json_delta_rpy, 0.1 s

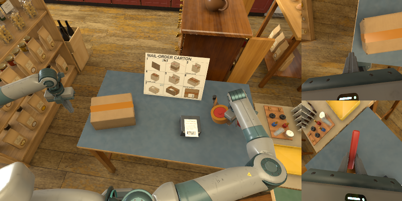R 489 -788 130, -5 -36 -93, -53 80 -28, 22. L 578 157 202, -4 -1 -100, 9 -100 0, 0. Base. Camera 54 -287 1029, 57 -1 -82, -4 -100 -2

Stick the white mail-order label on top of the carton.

{"right": {"position": {"x": -5.3, "y": -11.4, "z": -14.4}, "rotation": {"roll": 3.7, "pitch": -1.6, "yaw": -6.1}, "grip": 0.09}}
